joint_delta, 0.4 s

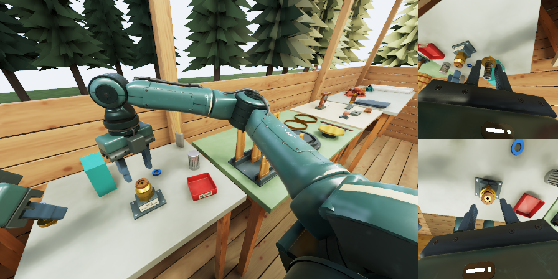R joints 101 23 -83 91 101 -101 -132, 457 -63 937, 0 0 -100, 37 -93 0, 51. L joints 117 49 -95 128 93 -71 47, 405 100 956, 39 -28 -88, 57 82 0, 30. Torso joints 250. Base. Camera 104 -52 1203, 71 -50 -50, -57 -82 0

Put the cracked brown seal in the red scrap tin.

R495501498504496505502500 L500500500500500500500496 B500500500
